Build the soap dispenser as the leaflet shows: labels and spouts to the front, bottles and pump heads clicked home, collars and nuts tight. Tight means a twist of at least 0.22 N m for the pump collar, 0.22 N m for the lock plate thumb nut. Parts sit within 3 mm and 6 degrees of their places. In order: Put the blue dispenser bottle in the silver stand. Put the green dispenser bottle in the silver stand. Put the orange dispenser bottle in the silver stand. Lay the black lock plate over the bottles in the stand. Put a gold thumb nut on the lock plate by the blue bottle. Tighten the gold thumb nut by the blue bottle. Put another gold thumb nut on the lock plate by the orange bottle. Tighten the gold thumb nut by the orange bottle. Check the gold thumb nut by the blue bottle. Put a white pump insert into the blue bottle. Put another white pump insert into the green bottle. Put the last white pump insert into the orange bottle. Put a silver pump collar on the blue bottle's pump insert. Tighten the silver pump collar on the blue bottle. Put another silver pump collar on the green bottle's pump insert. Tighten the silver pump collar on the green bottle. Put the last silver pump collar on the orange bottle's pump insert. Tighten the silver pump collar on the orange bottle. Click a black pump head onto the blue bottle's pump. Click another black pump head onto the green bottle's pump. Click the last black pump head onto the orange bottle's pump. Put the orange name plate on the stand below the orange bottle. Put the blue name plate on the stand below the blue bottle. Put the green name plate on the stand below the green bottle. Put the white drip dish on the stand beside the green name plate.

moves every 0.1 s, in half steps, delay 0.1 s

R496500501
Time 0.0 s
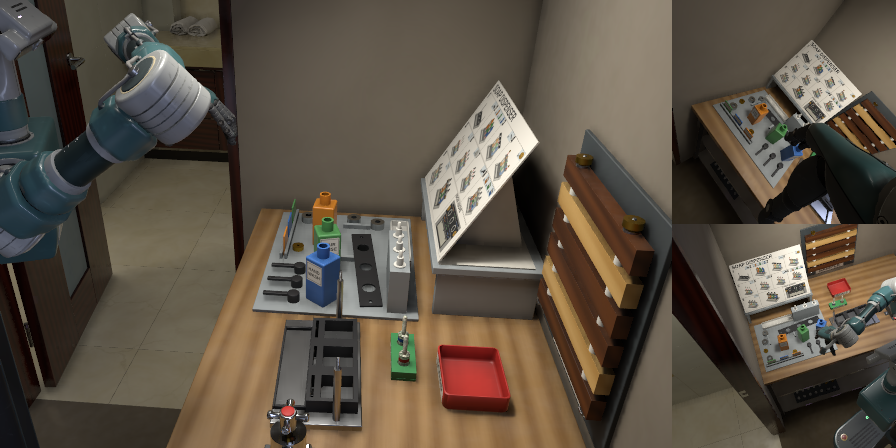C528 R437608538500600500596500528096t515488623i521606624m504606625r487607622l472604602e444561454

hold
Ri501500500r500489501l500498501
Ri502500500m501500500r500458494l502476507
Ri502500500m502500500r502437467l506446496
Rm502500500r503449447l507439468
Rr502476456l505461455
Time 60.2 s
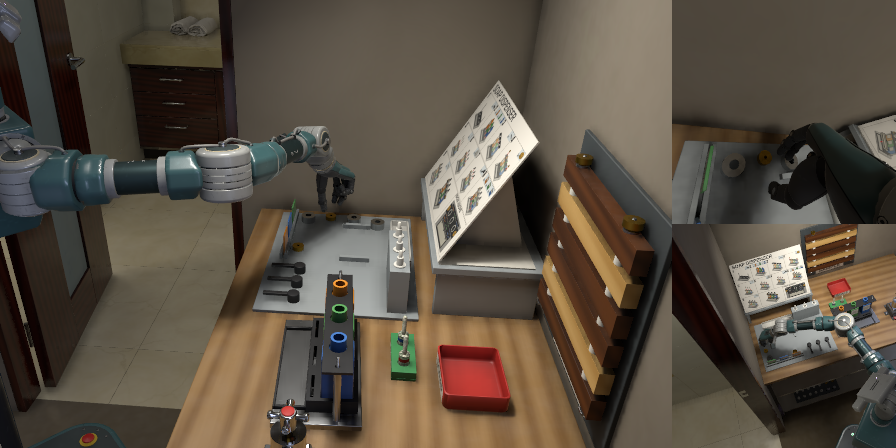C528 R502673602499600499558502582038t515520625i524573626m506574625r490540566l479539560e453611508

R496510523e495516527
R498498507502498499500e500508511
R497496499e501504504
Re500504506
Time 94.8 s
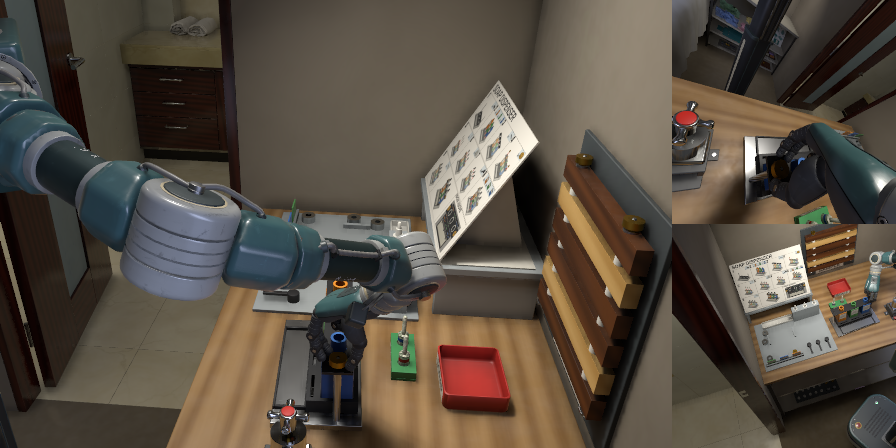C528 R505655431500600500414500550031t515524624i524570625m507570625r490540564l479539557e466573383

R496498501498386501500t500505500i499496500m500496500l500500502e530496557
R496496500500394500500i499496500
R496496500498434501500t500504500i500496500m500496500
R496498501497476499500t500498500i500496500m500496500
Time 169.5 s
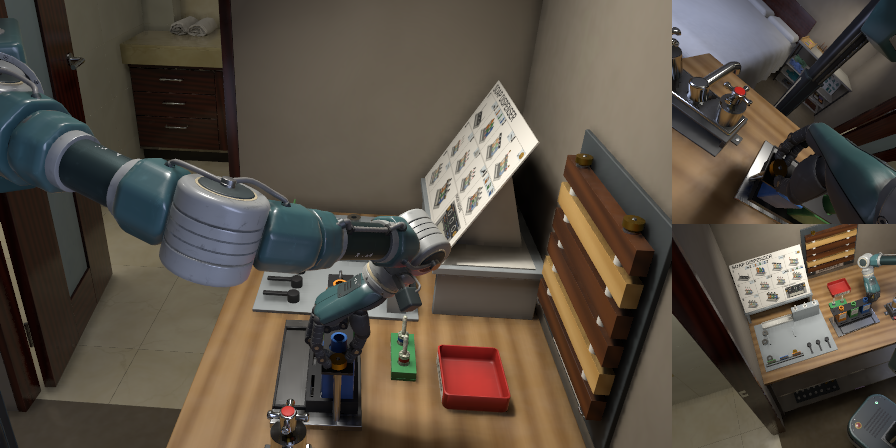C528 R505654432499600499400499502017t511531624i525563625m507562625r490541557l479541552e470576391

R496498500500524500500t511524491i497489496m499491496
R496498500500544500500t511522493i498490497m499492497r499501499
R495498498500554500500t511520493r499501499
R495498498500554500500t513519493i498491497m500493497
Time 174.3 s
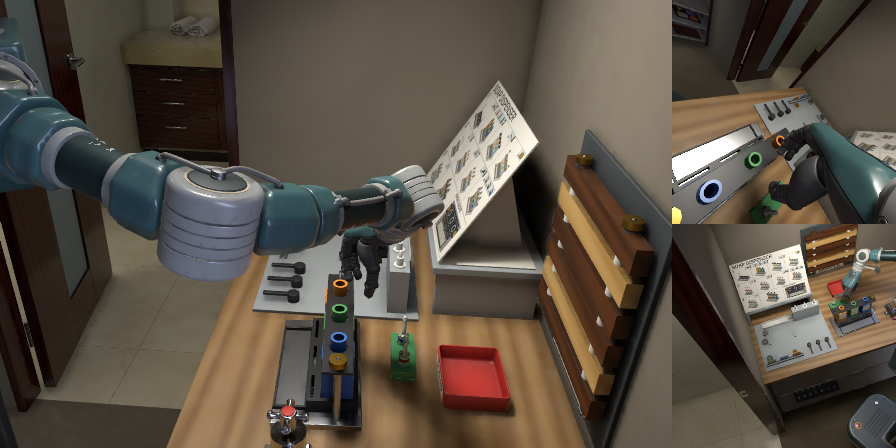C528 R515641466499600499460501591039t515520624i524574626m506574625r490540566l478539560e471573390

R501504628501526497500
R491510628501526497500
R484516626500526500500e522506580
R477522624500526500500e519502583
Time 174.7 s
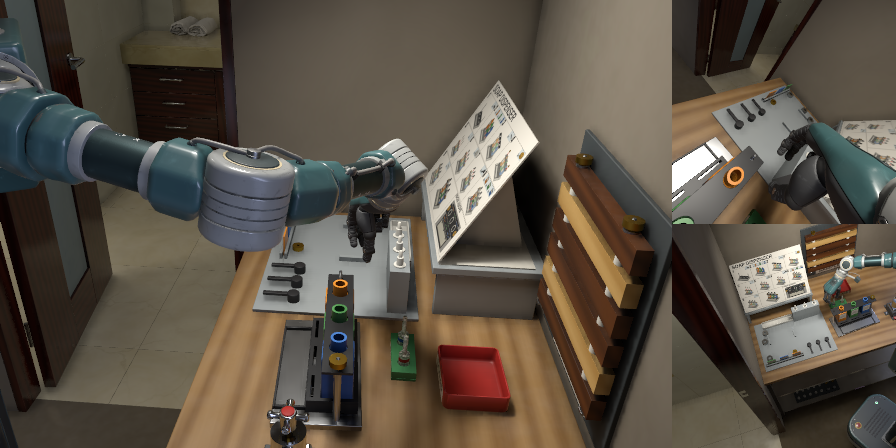C528 R516641494499600499478501598039t515520624i524574626m506574625r490540566l478539560e477574406

R469528623501526497500e514504582
R459534618501526497500
R454536616501526497500
R446538612499524498500
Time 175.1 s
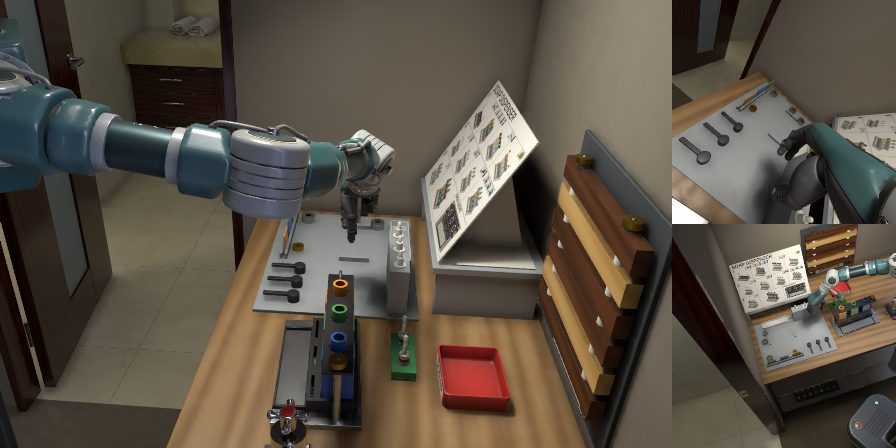C528 R510647520499600499497501600039t515520624i524574626m506574625r490540566l478539560e481575425

R441540610500524500500e493500601
R436540603502524499500
R432540598501522497500
R429540595501522497500
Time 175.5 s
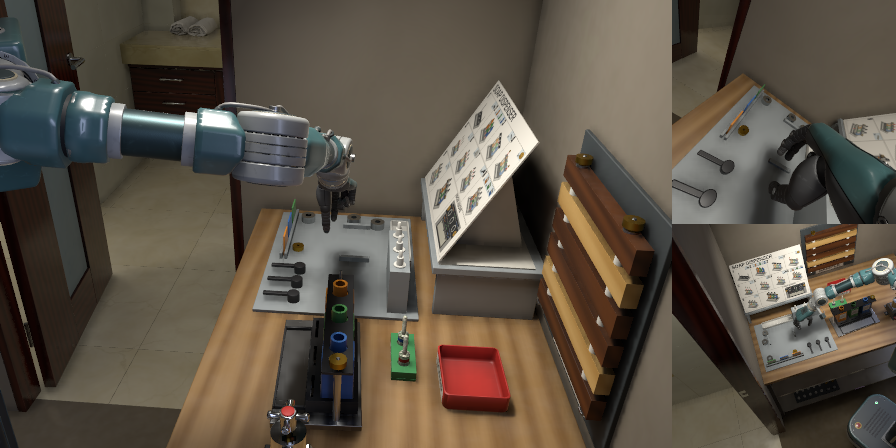C528 R498655544499600499515501599039t515520624i524574626m506574625r490540566l478539560e480575446

R429542589500522500500e465520599
R441544569500518500500
R456548547502512499500
R476552522502506499500
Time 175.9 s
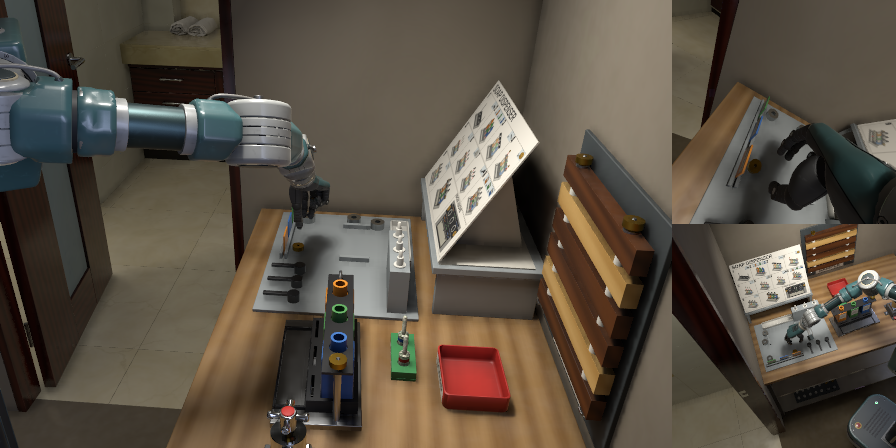C528 R485665563500600499529501596039t515520624i524574626m506574625r490540566l478539560e473578465

R489550506
R497530499
hold
hold
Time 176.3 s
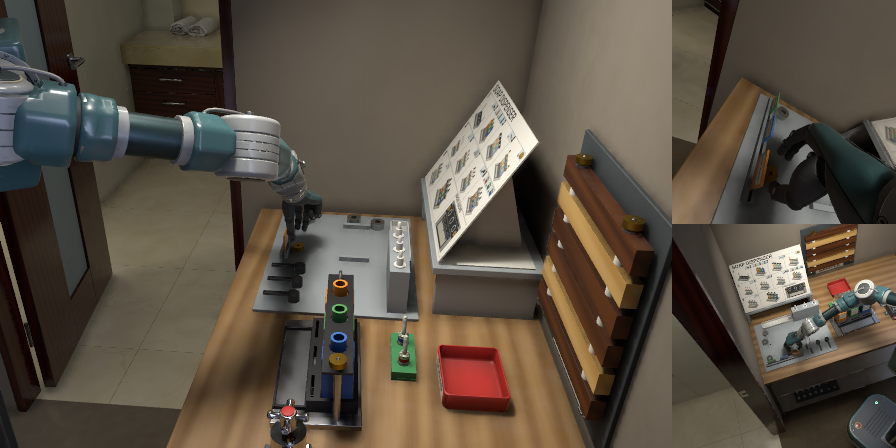C528 R482674566500600500532501595039t515520624i524574626m506574625r490540566l478539560e469586470

hold
hold
hold
R497500499
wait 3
R499518498
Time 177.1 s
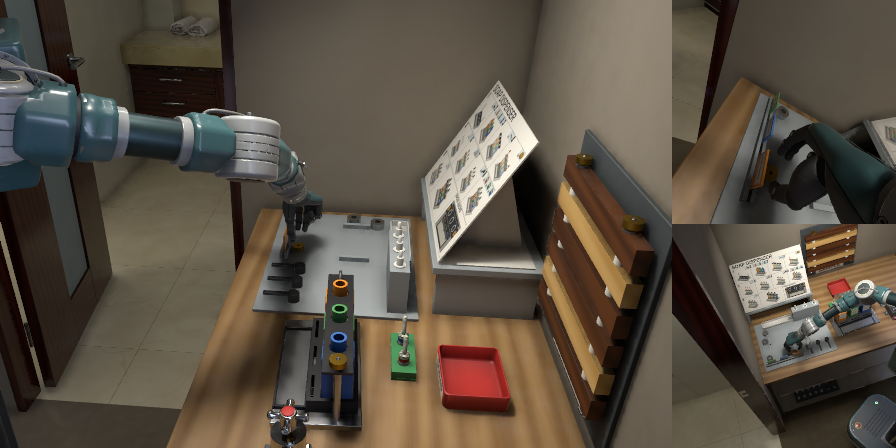C528 R482674566500600500532500595039t515520624i524574626m506574625r490540566l478539560e469586469

R499538498t500503500i500496500m500497500
R497544497t500509500i500494500m500492500
R496536500500502500500t500511500i500494500m500489500
R496522500t500504500i500493500m500495500
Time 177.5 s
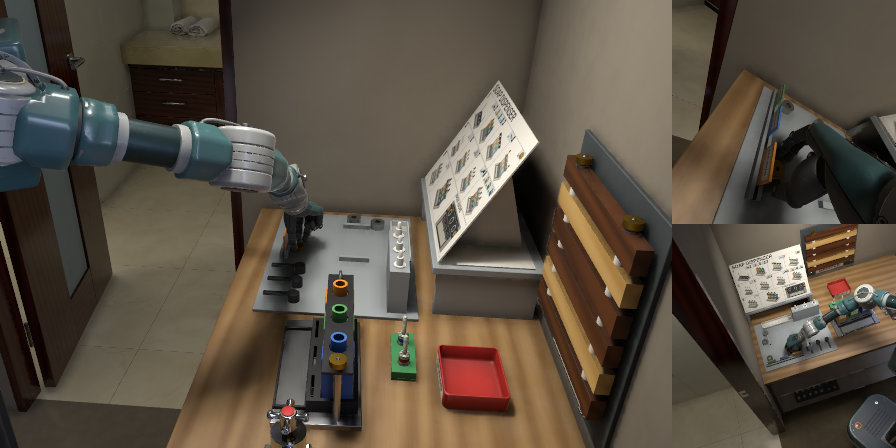C528 R482682565500600500532500595029t515525624i524569626m506569625r490540566l478539560e467591471

R497506499t500504500i500494500m500496500
Rt500505499i500497499m500498499l501500499
Rt501511497i499497498m500496498r500500497l501500497
Rt502514496i499495498m500495498
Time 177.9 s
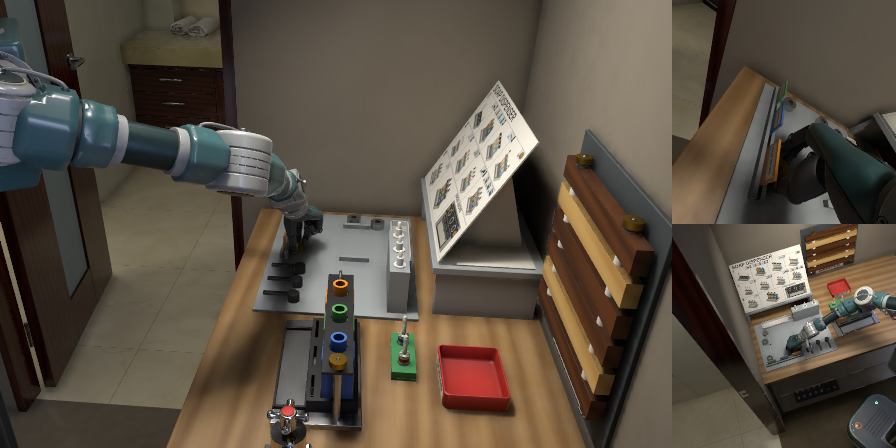C528 R482683565500600500533500595022t515528625i524565626m506564625r490540566l479539559e465593471

Rr500500497l501500497
Rt501513496i499492498m499493497r500500497l501500497
hold
R496496500r500500497l500500498
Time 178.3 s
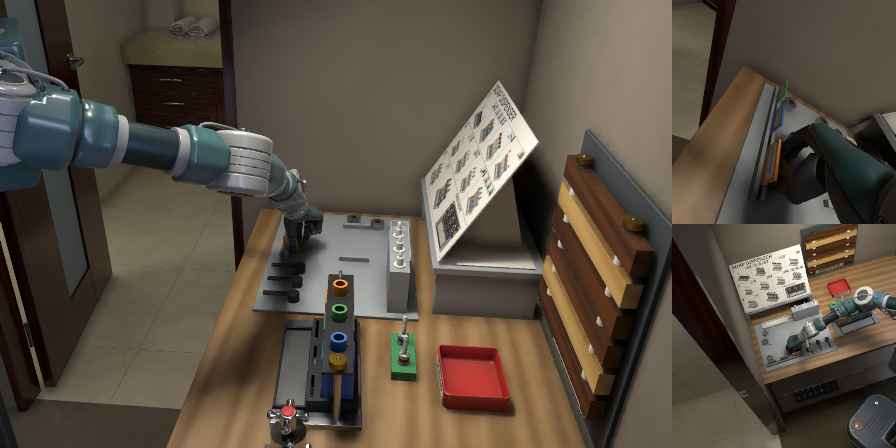C528 R482684565500600500533500594020t515530624i524566625m506564625r490540561l479539555e465593471

R496480500m500493498r500500497l500500498
R497458499
R497430499r500501498l500501498
R498412494500504500500
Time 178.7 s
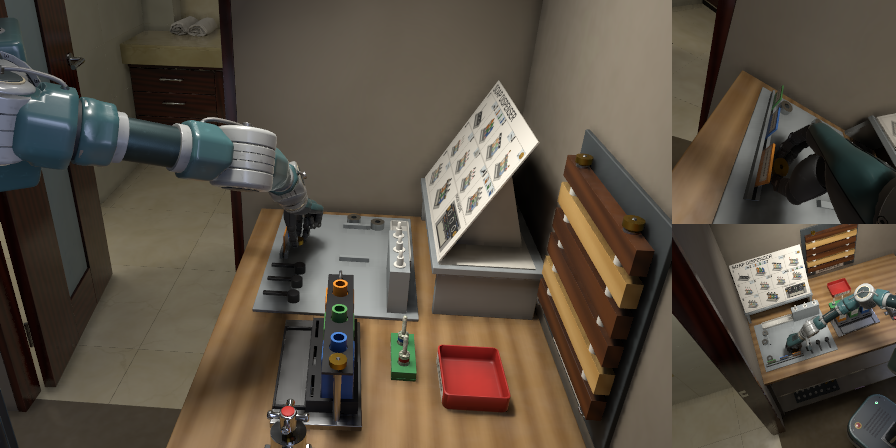C528 R482678565500600500533500594019t515530624i524566625m506564625r490540558l479539553e467590470

R501420480498518501500t501514496i499491498r500501498e529446476
R506440466498534501500t502516495i499490497m500493497r499501499l500501499
R513456450500548500500t502518494m500492497
R518460435500560500500t502519494i498489497m500491497r500501499l500501499
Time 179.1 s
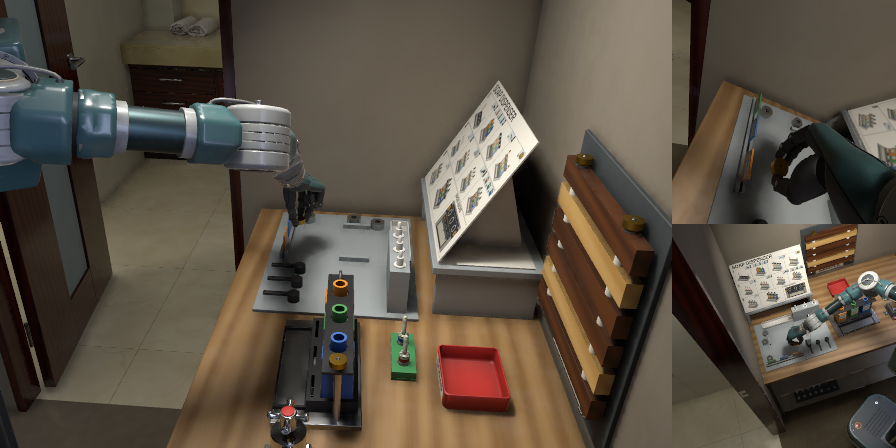C528 R484662560500600499549501587019t515530624i524565625m506563625r490541557l479541552e474579464

R526460415500566500500r500502499e523480447
R531458401499568498500
R533458389498558501500
R533460385498544501500e519476414
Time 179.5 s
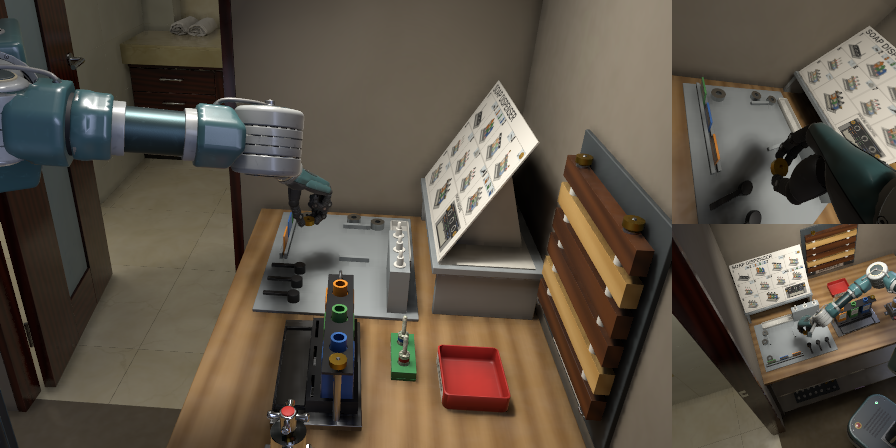C528 R491652538500600500586500551019t515530624i524565625m506563625r490543556l478542551e480574446

R536462381498524501500e516466400
R536468381498506501500e509464388
R538472379498484501500e497470368
R535478384498466501500e485470365
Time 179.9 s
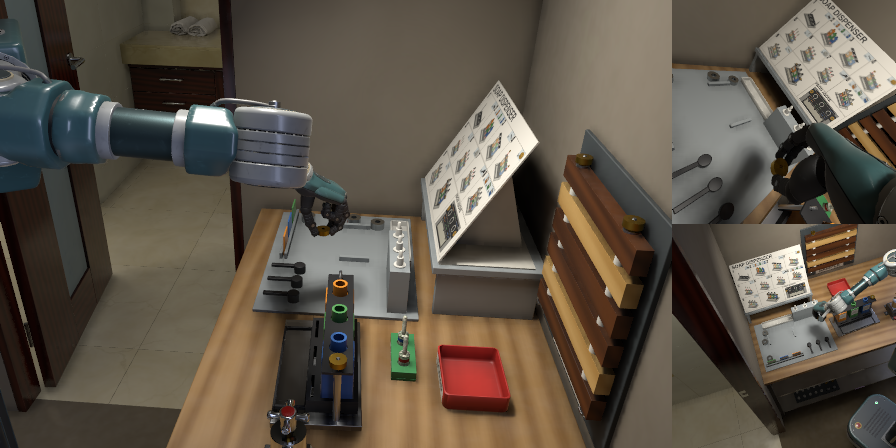C528 R499646515500600500590500543019t515530624i524565625m506563625r490543556l478542551e482569429

R529490397498456501500e477470376
R525506418500454500500t502517495i498490497m500493497e475480405
R514522448500466500500t502519494m500492496
R509530473500480500500
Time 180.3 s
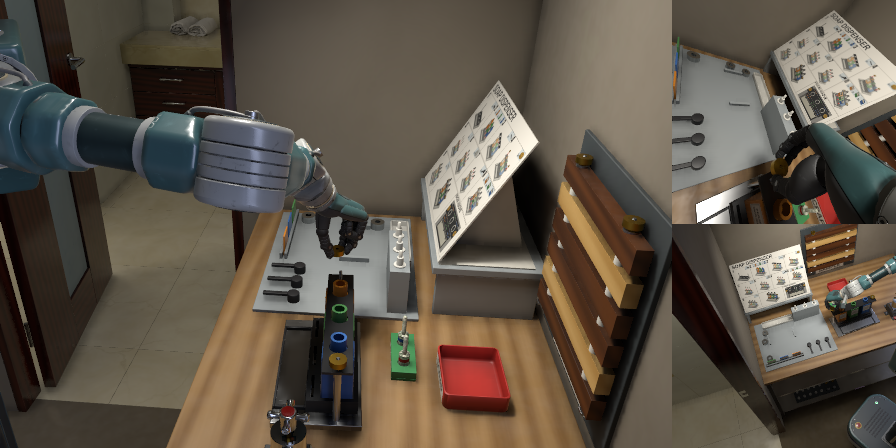C528 R505645494500600500573500568019t515530624i524565625m506563625r490543556l478542551e477563403

R501524491
Rt502513496i499492498m499495498
hold
hold
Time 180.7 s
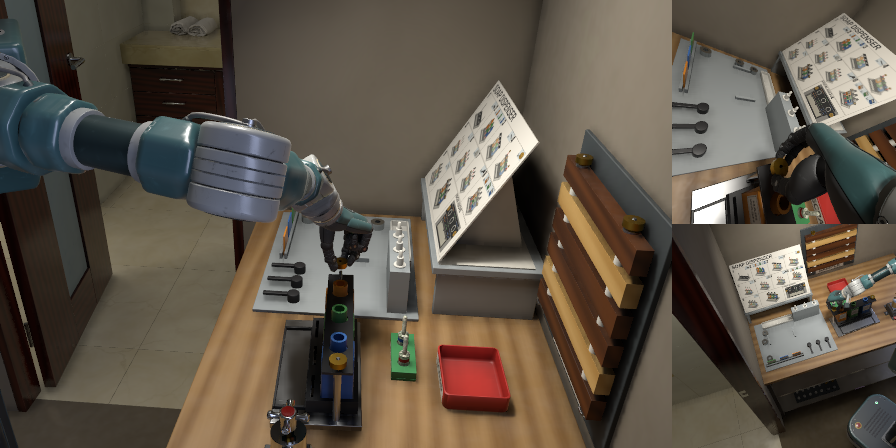C528 R506649492500600500569501573019t515530624i524565626m506563625r490543556l478542551e476565400

hold
R498504501
R498510501499500498500
R496512501
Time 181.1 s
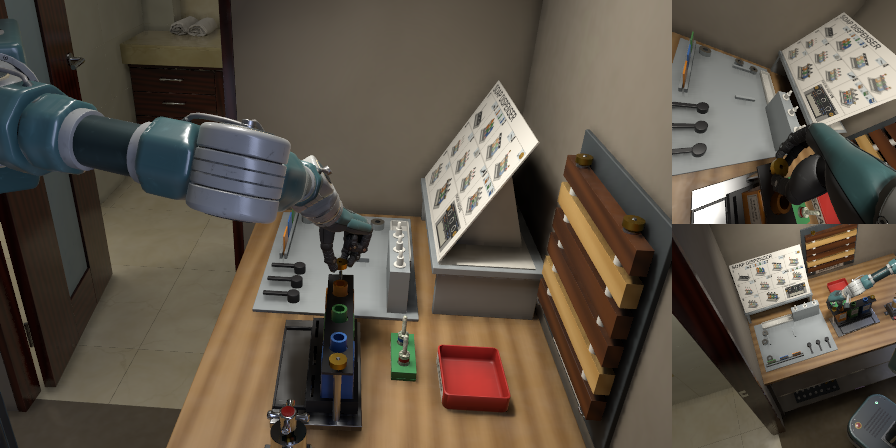C528 R506650492500600499569501572019t515530624i524565626m506563625r490543556l478542551e476565400

R496508501
hold
hold
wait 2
R496500500
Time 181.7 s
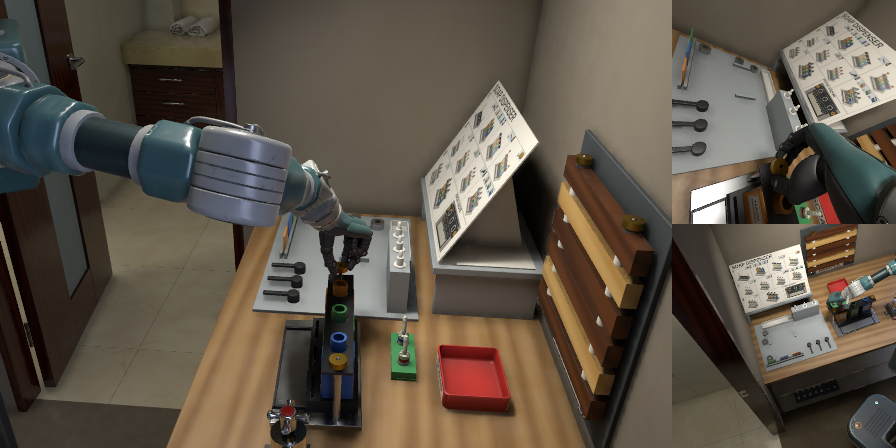C528 R506652492500600499569500572019t515530624i524565626m506563625r490543556l478542551e476566400

hold
R494500502
hold
hold
R496508500i499491497
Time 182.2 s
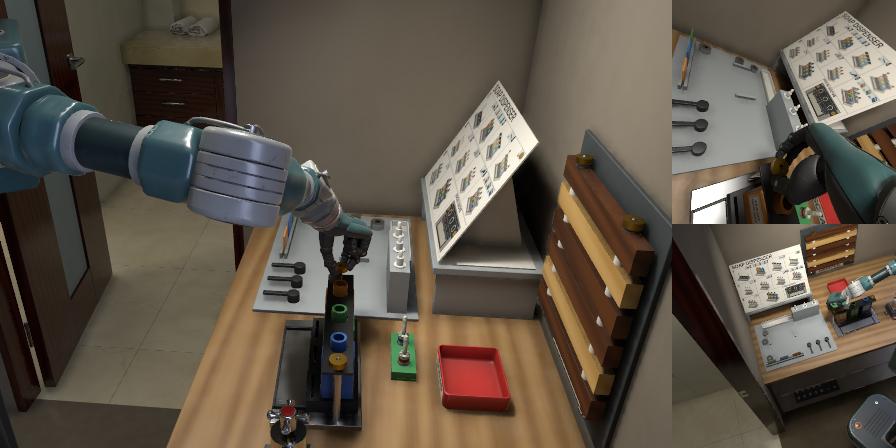C528 R506652492500600499569500572019t515530624i524566626m506563625r490543556l478542551e476566400

R496516500500508500500t501515496i498490497m500493498
R496514501498546501500t502518494i498489496m500492497
R497506503499588503500t502520493i498487496m500490496e510534539
R495498504500608500500t503520493
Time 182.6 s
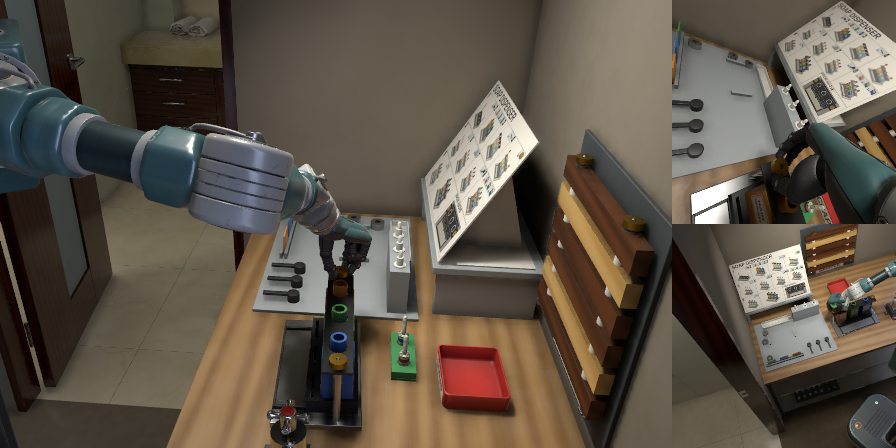C528 R506654492500600499578501562019t514531624i524566625m506564625r490543556l478542551e476570402

R497498503499614498500e516534582
R497498503499614498500
R497498503499614498500t504515495i498491497m500492497e508532593
R497498503499614498500t501505498i499497499m500497499
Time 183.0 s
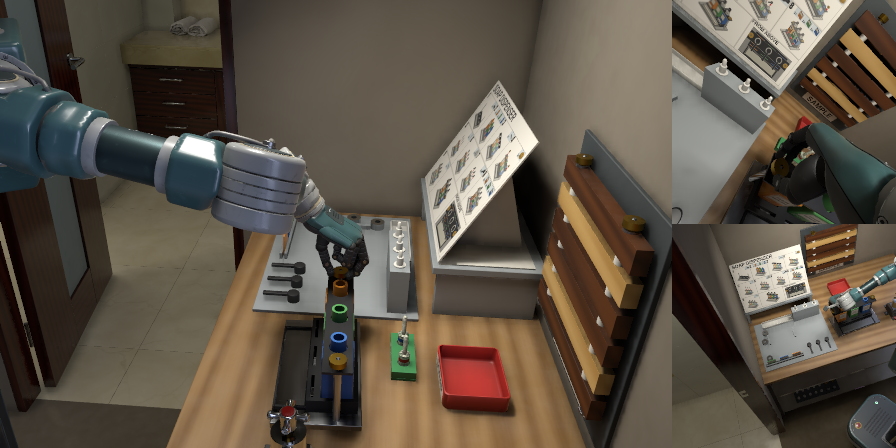C528 R506654493500600500597500476018t513531624i524565625m506564625r490543556l478542551e480579422

R496498501499606498500t500499500i500501500m500501500
R496498501498568501500i500502500m500502500
Rt501499500i500502500m500502500
Rt501498500i500502500m500502500
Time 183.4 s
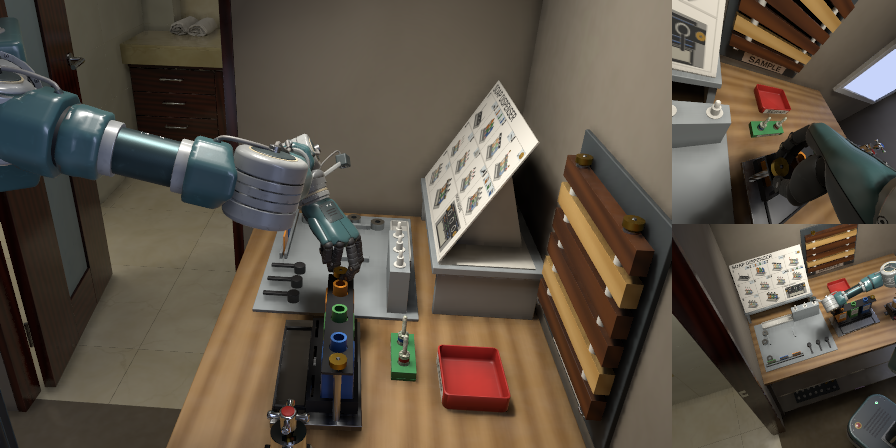C528 R506654493500600499565500424023t512529624i524567625m506566625r490543556l478542551e479584433

R497498499499492498500t501494500i500505500m500505500r500499501l500499501e503490497
R498500501500454500500t501494500i500504500r500499502l501498503e506480470
R498500501500412500500t501496501i500502500r500498506l501498505
R497498499500392500500t501498501r500499504e502466414
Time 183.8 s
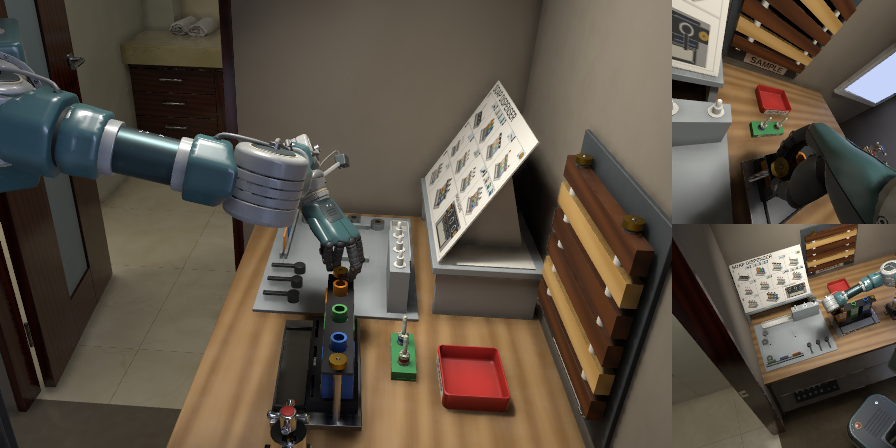C528 R506654493500600499575500434031t513524624i524571625m506570625r490542557l478540552e480582430

R497498499500388500500r500499507
R498498501500388500500t501500500l500500502e491464414
R496498501503390501500t501504500i500498500m500497500l500500504
R496498501503392501500t501506500i500495500m500495500r500500502e484468429
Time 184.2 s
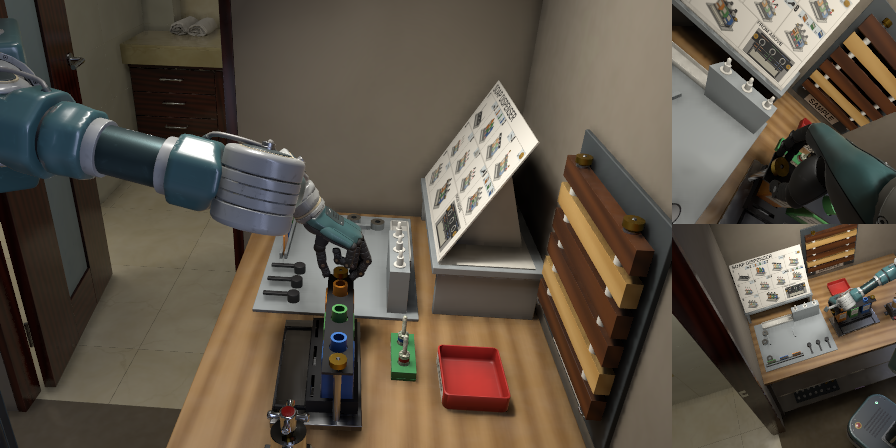C528 R506654492500600498598501520034t514522625i524571625m506571625r490540565l479539557e478573408

R497498499500398500500m500495500
R500496500502432499500t500505500i500495500m500495500
Rt500501500i500499500m500499500
R496498501502494499500t500507498i499497499m500497499r500500499l500500499
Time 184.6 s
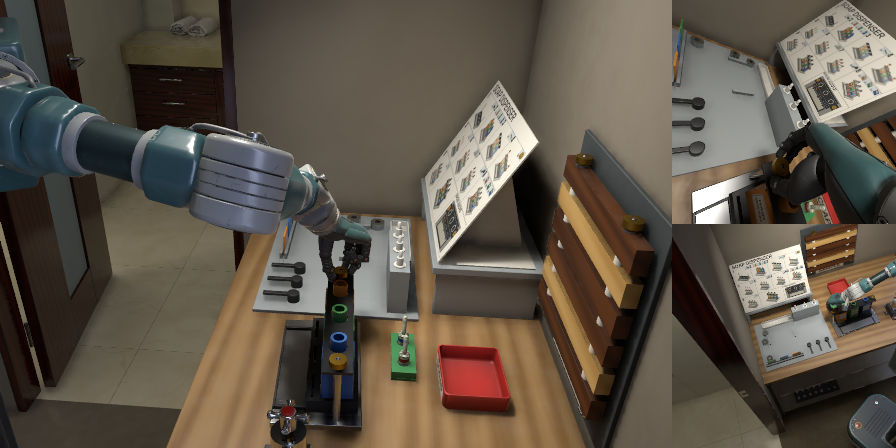C528 R506654492500600499569501572023t515528625i524566626m506566626r490540566l479539560e476568401

R496498501500502500500t501515495i499493498m500494497r500500497l500500497
R496500501500538500500t502522492i499490497m500490495l501500497e500526504
R497498503500582500500i499489497r500500497
R499498503500606500500t503520493i498489497m499489496r500500497l501501498
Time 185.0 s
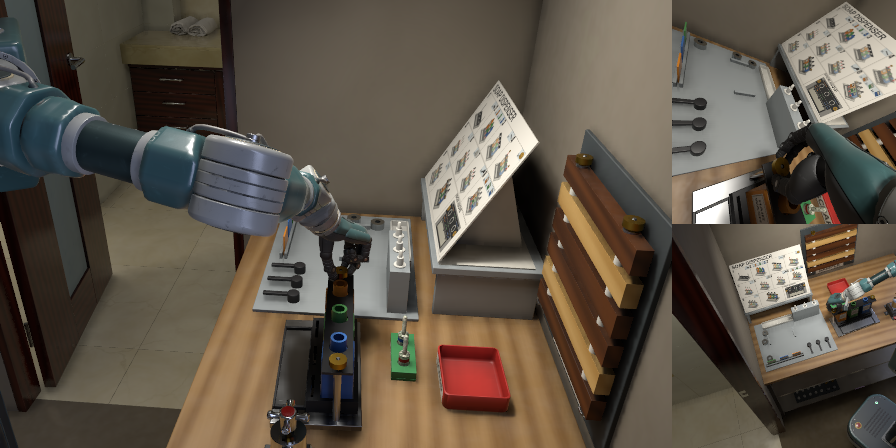C528 R506655492499600499581501558019t514531624i524566625m506565625r490540564l479539557e476573403

R499498503499614498500m499489496r500500497l501500498
R499498503499616498500t504520493r500500497l500500498e513536585
R499498503499614498500t503518494i499491497m500492497l500500498
R498498501499614498500t501507498i500496499m500496499r500501500l500501500e503532593
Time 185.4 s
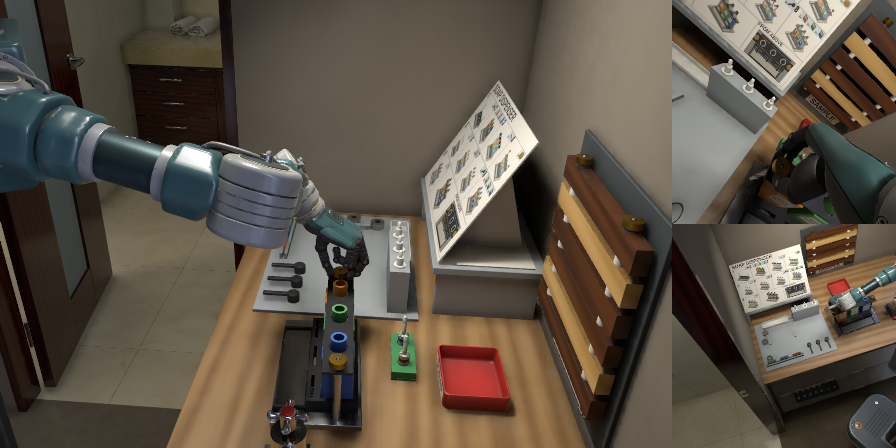C528 R506654493499600500598501480019t514531624i524565625m506565625r490540560l479540555e479582420

R498498501497612499500t500499500i500501500m500501500r500500502l500500501
R498498501497576499500m500501500
R496498500498530501500t500499500i500503500m500502500r500500501
R495498498500506500500t501499500i500503500m500502500
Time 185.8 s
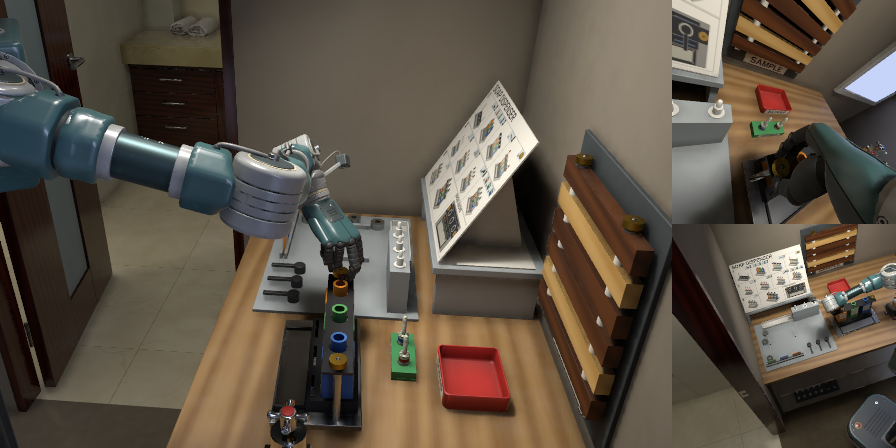C528 R506654493500600499567499426023t513529624i524566625m506567625r491540562l479540555e478586432

R497498499500498500500t501496500i500505500m500504500
R498498501500462500500t501494500i500503500r500500502l500500502
R499498503500418500500l501499502e507470444
R497498499500394500500m500501500l500500503
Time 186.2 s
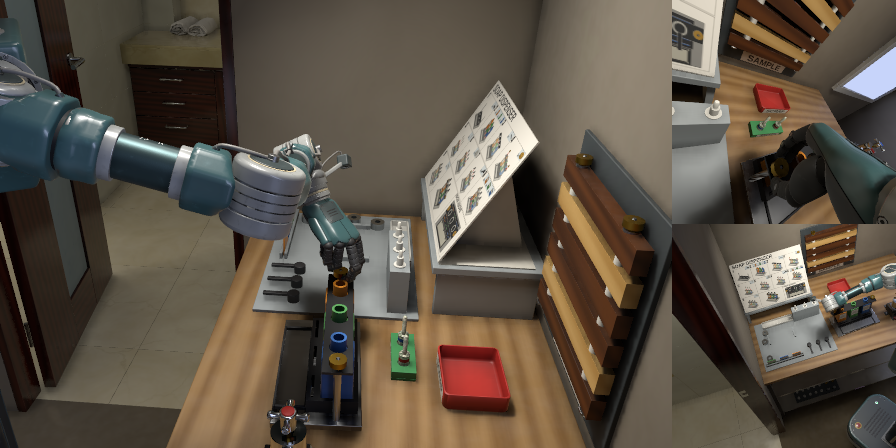C528 R506654493500600499579500438032t515524624i524571625m506570625r491540563l479540556e479584426

R495498498500388500500t500499500r499500502l500500502
R496500500500388500500l500500502e491466409
R498498501500388500500t500502500i500499500m500499500r500500502
R498498501500386500500t500507500i500496500m500495500e484464425
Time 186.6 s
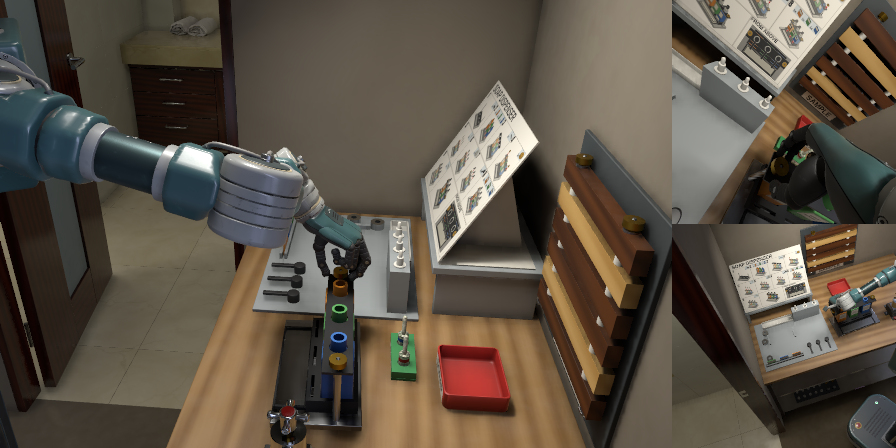C528 R506654492499600499600501505034t515522624i524571625m506571625r490540565l479539559e478578412

R496498501503388501500t500510500r500500501e488454447
R498496501503426501500t500504500i500496500m500495500
R499496503504470499500t500503500i500496500m500501500e500480494
R499498503502494499500t500501500i499500500m500499500
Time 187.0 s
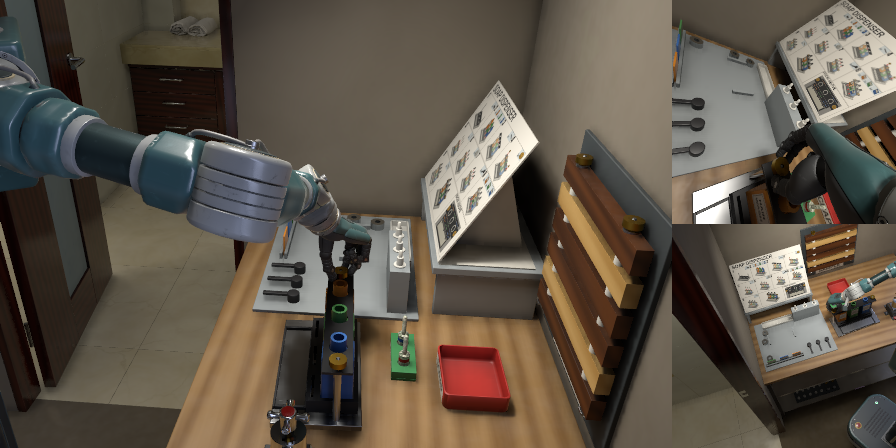C528 R506654492499600498571502571023t515529624i524567625m506567625r490540566l479539559e476570401

R496498501500502500500t501509497i499497499m500496498r500500498l500500499
R496500501500538500500t502515495i499494498m500492497r500500497l501500497
R496500501500582500500t502516495i499493498
R499498503500606500500t502516495i499492498m500492497r500500497l501501497
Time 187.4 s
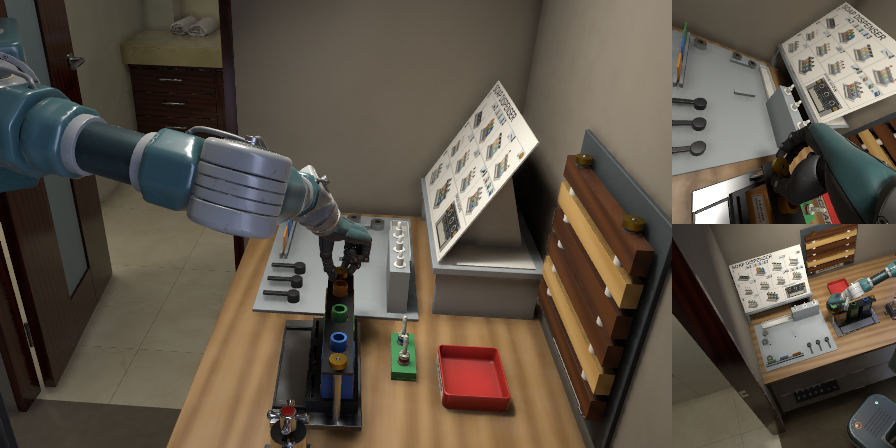C528 R506654492499600499581501558020t514530624i524566625m506565625r490540564l479539558e476573403

R499498503499614498500t502517495i499491498m500491497r500500497l501500497
R499498503499614498500t503519494m500491497l500500498e514536587
R499498503499614498500t503518495r500500498l500500498
R499498503499614498500t501507498i499497499m500497499r500501500l500501500e503536597
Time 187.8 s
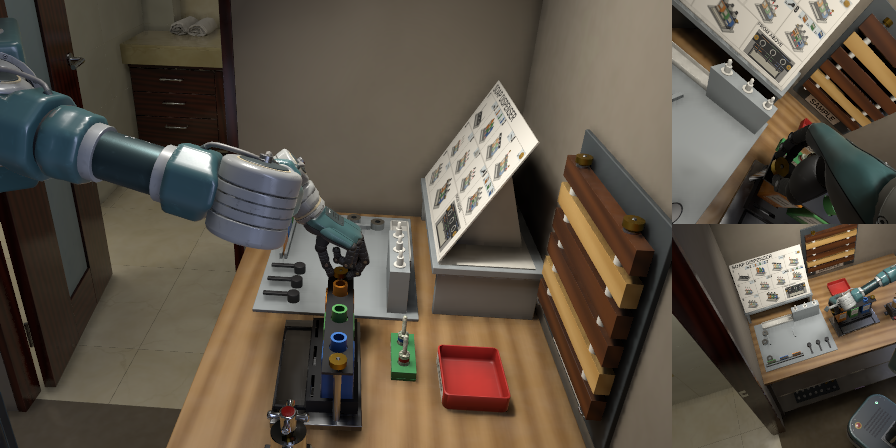C528 R506654493499600500600501490019t514530624i524565625m506565624r490540561l479539555e478580415

R499498503497612499500t501500500i500501500m500501500r500500501l500500501
R498498501498576501500t500499500i500502500m500502500r500500502
R496498500498532501500t501499500i500503500m500502500
Rt501498500i500503500m500502500
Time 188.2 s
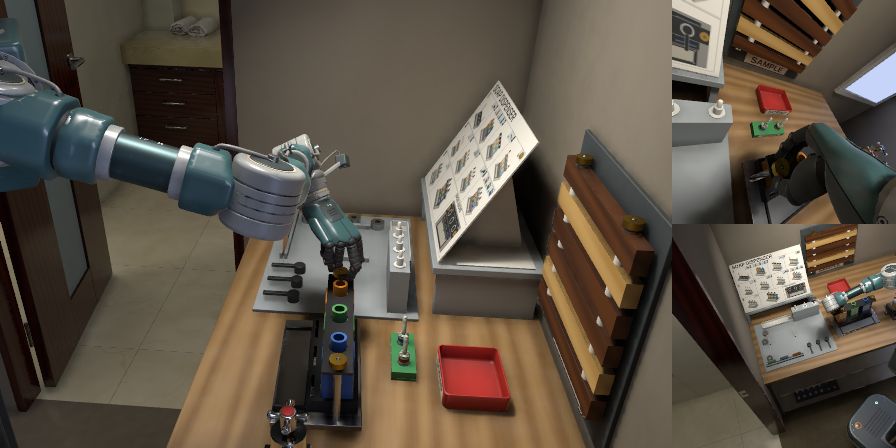C528 R506654493500600499568500426023t513528624i524566625m507567625r490540561l479540555e478587431

Rt501497500i500504500m500503500
Ri500502500
R497500503500496500500
R499500503500462500500t500498500m500501500r500500502l500500502e505482474
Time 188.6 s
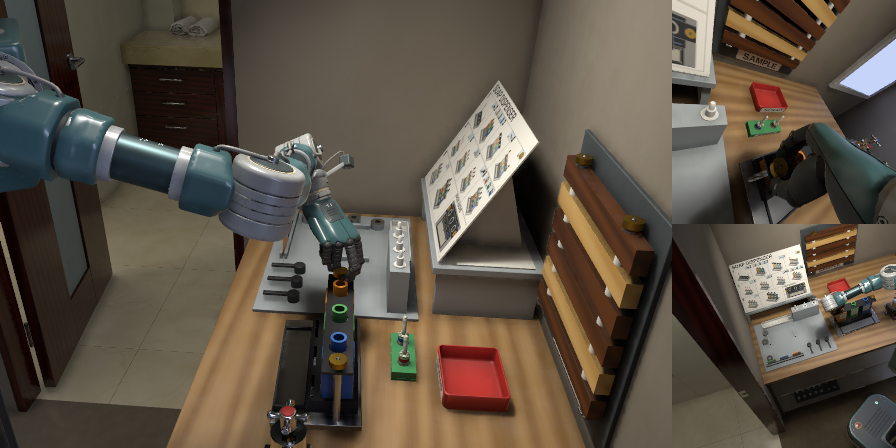C528 R506654492500600499565500424029t514525624i524570625m507569625r490540562l479539555e478587432

R498498501500418500500i500501500m500501500
R497498497502396499500t501498500r500500502l501499502
R495498498502390499500m500501500r500500502l500500502e498464409
R496498500500388500500l500500502
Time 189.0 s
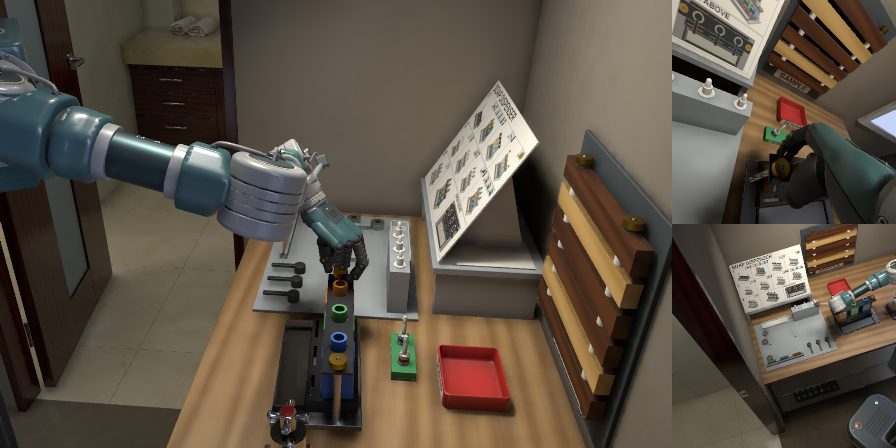C528 R506654493500600499597500474032t515523624i524571625m507571625r490540564l479539558e479580416

R497498503500386500500t500501500i500499500m500499500r500500502e486464413
R498500501500386500500t500504500i500494500m500496500
R498498501501390502500i500491500e488456447
R500496500502426499500t500504500i500496500m500496500e496456472
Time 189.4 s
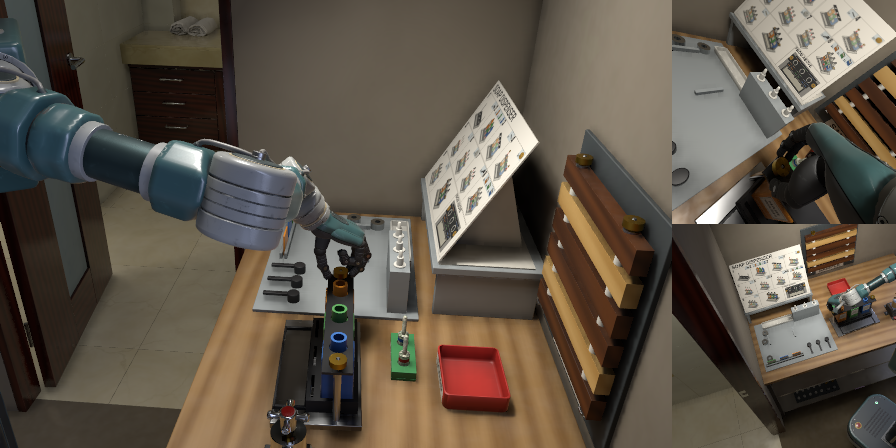C528 R506655492499600498584502555028t515525624i524568625m507569625r490540566l478539559e476572402

R499496503504470499500t500503500i499501500m500501500
Rt500503500
R498498501500504500500t500501500i500499500m500499500
R498500501500538500500t501509498i500493499m500494499r500500498l501500499
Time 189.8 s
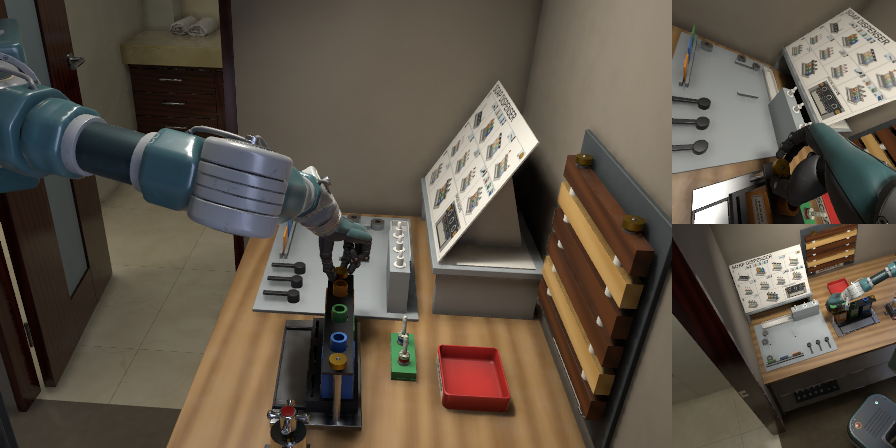C528 R506654492500600499569501573025t515528624i523567625m507569625r490540566l478539559e476569401

R496500501500582500500t501517495i499489498m499490497r500500497l501500497
R496500501500606500500t502521493i498489497m499490496
R498500501499612498500t502519494m499490496r500500497l501500497
R498498501499612498500t503520493i498488496m500488496r500500497l501500498e513534585
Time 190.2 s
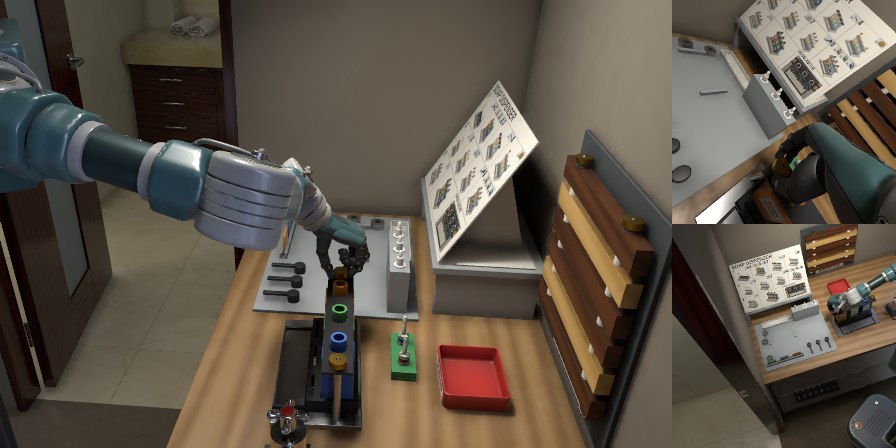C528 R506654493499600500598501521019t515531624i524564625m506566625r490540563l479539557e478579410

R498498501499612498500t502517495i499490497m500490497l500500498
R498498501500614500500t501507498i500496499m500496499r500500501l500501500e502532591
R497498499498610501500t500500499i500501500m500501500l500500501
R496498500498574501500t500499500i499502500m500502500l500500502
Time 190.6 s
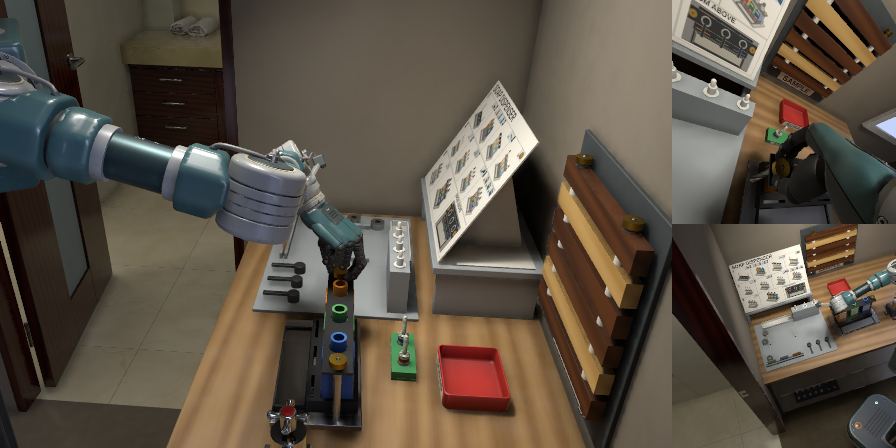C528 R507654493500600500581500441020t515530624i524564625m506566625r491540562l479540555e479586429

R496498500497530499500t500499500i499503500m500502500
Rt500498500i499502500m499502499
R496500500500496500500t500496500i500504500m499504500
R496500501500462500500m500502500
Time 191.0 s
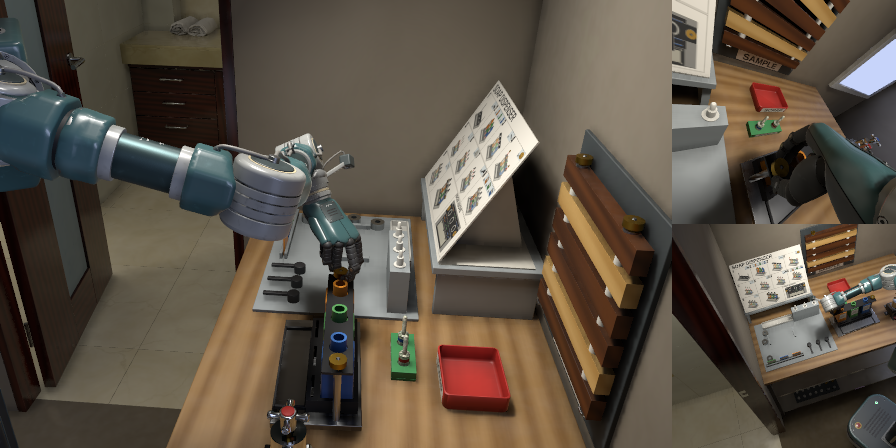C528 R506654493500600499565499424025t515528624i523567625m506568625r491540563l479539557e478587432

R499498503500418500500e507470440
R500498500500394500500t501498500i500502500r500500501l500500501
R497498497500388500500m500501500r500500502l500500502e498464409
R496498500500388500500t501498500
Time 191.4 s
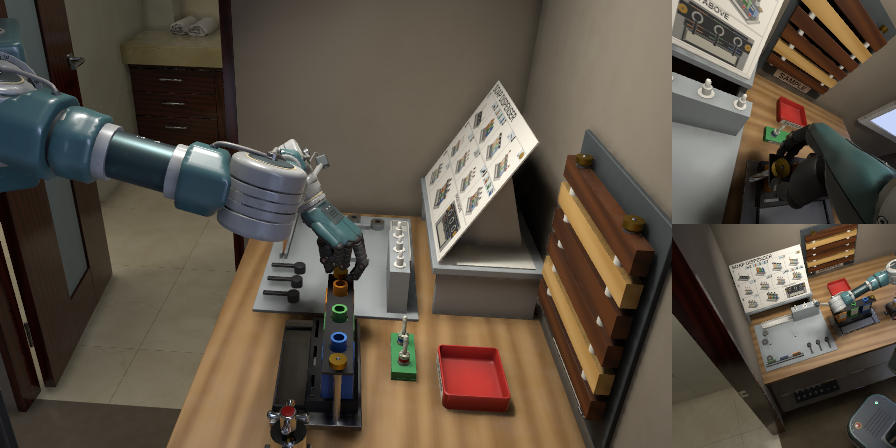C528 R507654493500600499593500464031t514525624i524570625m506570625r491540563l479539557e479582421

R496498501500386500500t500500501i500498500m500499501r499500502l500500502e486464413
R496500501501386502500t500503500i500495500m500496500
R498498501503390501500t500504500i500495500m500495500e489450442
R500496500504426499500t500505500i500495500m500495500
